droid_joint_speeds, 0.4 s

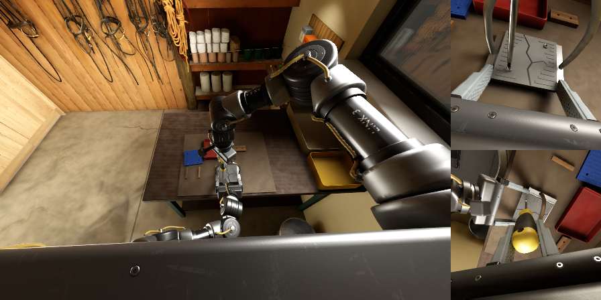R joints 94 -5 -124 90 -55 4 -122, 473 -8 210, 0 0 -100, 80 60 0, 32. L joints 11 -7 -78 63 62 -38 -155, 457 -33 34, 82 1 -57, 1 -100 0, 101. Torso joints 932. Base. Head -2 55. Camera 122 -2 816, 57 -2 -82, -4 -100 0

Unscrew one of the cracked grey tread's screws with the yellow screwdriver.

[-0.22, 0.10, 0.37, -0.06, -0.39, -0.20, 2.02, 1.00, 0.00, 0.00, 0.00, 0.00, 0.00, 0.00, 0.00, 0.17, 0.000, 0.000, 0.000, 0.000, 0.00, 0.00]
